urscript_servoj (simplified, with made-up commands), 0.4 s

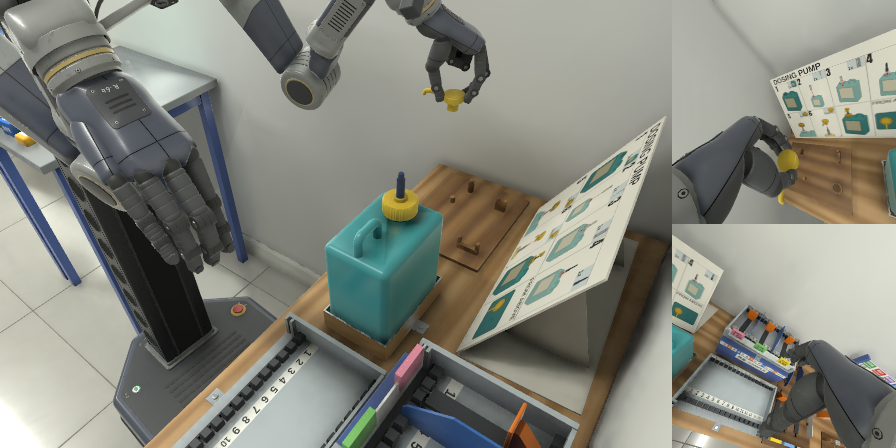R joints -24 52 21 106 -22 -115 -11, 517 -152 397, 0 0 -100, 100 0 0, 96, tips 15 -12 123, 21 106 124, 4 106 125, -13 107 122, -28 104 102. L joints 31 38 -22 105 -6 -108 29, 504 358 314, 0 0 -100, -74 -67 -1, 26, tips 15 -25 124, 23 -66 126, 5 -66 125, -10 -43 56, -22 -41 51. Torso joints 692. Base. Camera 878 -307 694, -53 53 -66, 74 67 -5
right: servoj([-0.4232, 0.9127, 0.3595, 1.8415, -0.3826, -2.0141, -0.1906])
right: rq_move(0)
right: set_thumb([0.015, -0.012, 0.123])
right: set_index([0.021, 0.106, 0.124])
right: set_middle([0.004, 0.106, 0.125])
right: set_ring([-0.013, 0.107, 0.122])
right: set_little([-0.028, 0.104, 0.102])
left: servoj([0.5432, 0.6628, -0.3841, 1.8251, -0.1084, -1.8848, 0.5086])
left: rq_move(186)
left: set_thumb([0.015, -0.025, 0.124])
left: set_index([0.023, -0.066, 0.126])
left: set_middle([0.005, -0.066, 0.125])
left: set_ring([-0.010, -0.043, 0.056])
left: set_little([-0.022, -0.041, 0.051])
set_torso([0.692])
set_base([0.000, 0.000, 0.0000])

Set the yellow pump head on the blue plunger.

right: servoj([-0.4228, 0.9134, 0.3598, 1.8418, -0.3824, -2.0150, -0.1912])
left: servoj([0.2489, 0.7188, -0.3418, 1.8065, -0.2531, -2.0112, 0.6393])
left: rq_move(225)
left: set_thumb([0.020, -0.063, 0.108])
left: set_index([0.021, -0.046, 0.118])
left: set_middle([0.005, -0.048, 0.117])
left: set_ring([-0.010, -0.042, 0.056])
left: set_little([-0.021, -0.041, 0.051])
set_base([0.000, 0.000, 0.0002])
